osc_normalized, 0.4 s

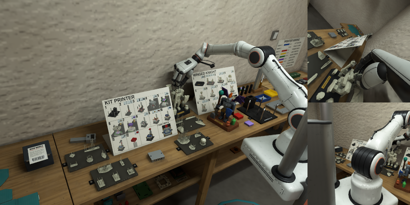R 711 350 216, 12 23 -97, -37 91 17, 7, tips 22 51 176, 34 79 178, 9 80 178, -14 61 79, -31 59 72. Base. Camera -536 864 853, 83 -23 -51, -23 -97 6

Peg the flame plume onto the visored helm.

[-0.004, -0.001, 0.001, 0.000, 0.000, 0.000, 0.81, -0.011, -0.059, 0.013, 0.007, 0.047, 0.009, 0.001, 0.042, 0.009, 0.000, 0.000, 0.000, 0.000, 0.000, 0.000, 0.000, 0.000, 0.000]
